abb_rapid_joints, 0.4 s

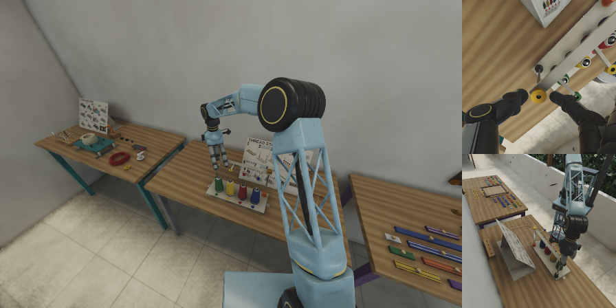R joints -11 36 22 83 -15 63 -166, 734 326 235, 0 0 -100, -93 -37 0, 37, tips 0 -31 176, 30 125 157, 0 29 178, -30 124 157. Torso joints 487. Base. Camera 25 206 827, 77 3 -64, 3 -100 0
MoveAbsJ [-11.4,36.5,22.2,83.2,-14.8,63.0,-165.5], vmax, fine, tool0;
g_MoveTo 36.7;
Set_thumb [0.0,-31.1,175.9];
Set_index [30.3,124.6,156.8];
Set_middle [0.0,28.9,177.8];
Set_ring [-30.3,124.4,157.0];
Set_torso [486.7];
Set_base [0.0,0.0,0.0];

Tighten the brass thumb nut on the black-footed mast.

MoveAbsJ [-11.5,36.5,22.1,83.2,-14.8,63.0,-165.4], vmax, fine, tool0;
g_MoveTo 18.6;
Set_thumb [0.0,-20.1,175.9];
Set_index [30.3,124.3,157.1];
Set_middle [0.0,19.3,177.8];
Set_ring [-30.3,124.3,157.5];
